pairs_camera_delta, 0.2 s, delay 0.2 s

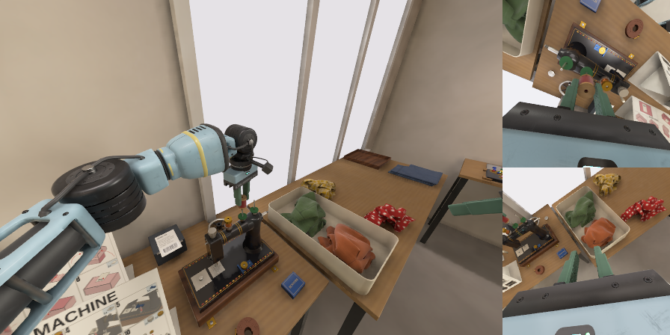R 415 78 322, -16 35 92, 97 -9 21, 30. L -30 105 559, 0 89 45, -60 36 -71, 29. Base. Camera 1464, 0 -89 -45

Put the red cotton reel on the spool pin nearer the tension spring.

R: position x=+0 y=+0 z=+0 | L: position x=-1 y=+33 z=+17 grip=-4 | base forward=+0 left=+0 turn_left=+0.0
